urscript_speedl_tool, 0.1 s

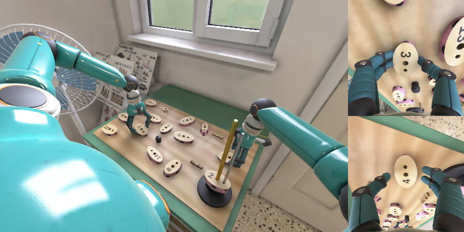R 237 517 392, -14 99 4, -30 0 -95, 67, tips 0 -43 146, 12 41 147, -12 42 147. L -172 539 576, 8 99 -11, 82 0 57, 47, tips 0 32 145, 12 -32 146, -12 -33 146. Base. Camera 564, -1 63 78, 100 1 0

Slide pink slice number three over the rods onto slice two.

speedl(in_tool([0.000, 0.000, 0.000, 0.00, 0.00, 0.00]), a=5) # right
rq_move(119) # right
set_thumb([0.000, 0.000, 0.000]) # right
set_index([0.000, 0.000, 0.000]) # right
set_middle([0.000, 0.000, 0.000]) # right
speedl(in_tool([-0.042, 0.007, -0.074, -0.01, 0.00, -0.04]), a=5) # left
rq_move(189) # left
set_thumb([0.000, 0.000, 0.000]) # left
set_index([0.000, 0.000, 0.000]) # left
set_middle([0.000, 0.000, 0.000]) # left
set_base([0.000, 0.000, 0.00])
